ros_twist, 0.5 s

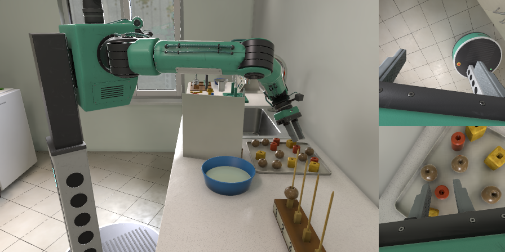R 662 -508 984, 5 -58 -82, -100 -10 0, 36. L 443 515 1217, 0 0 -100, 0 -100 0, 110. Base. Camera -229 -1082 1409, 51 78 -36, 84 -55 -1

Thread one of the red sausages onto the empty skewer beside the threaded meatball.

right_twist: {linear: {x: 0.007, y: 0.002, z: -0.008}, angular: {x: 0.00, y: 0.01, z: -0.04}}
right_gripper: {position: 0.036}
left_twist: {linear: {x: -0.001, y: 0.000, z: 0.000}, angular: {x: 0.00, y: 0.00, z: 0.00}}
left_gripper: {position: 0.110}
cmd_vel: {linear: {x: 0.000, y: 0.000}, angular: {z: 0.000}}
